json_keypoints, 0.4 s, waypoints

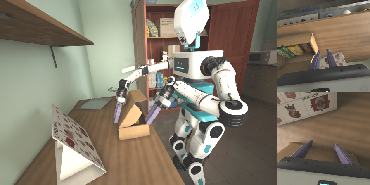R 635 -1 856, 33 18 -93, 7 -98 -16, 100. L 445 203 922, 58 0 -81, 1 100 1, 25. Base. Camera 595 823 1296, -16 -94 -30, -98 19 -6
{"right": {"points": [595.2, -21.9, 967.6, 631.2, 58.3, 866.3, 639.0, -59.9, 846.6]}, "left": {"points": [375.3, 203.2, 1019.6, 445.5, 225.8, 922.3, 445.1, 180.7, 922.0]}, "base": [0.0, 0.0, 0.000]}

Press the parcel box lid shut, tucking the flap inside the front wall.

{"right": {"points": [594.2, -22.0, 967.1, 631.1, 58.3, 866.1, 638.8, -59.9, 846.4]}, "left": {"points": [399.5, 217.0, 1079.8, 469.6, 240.6, 981.5, 451.3, 190.9, 971.3]}}
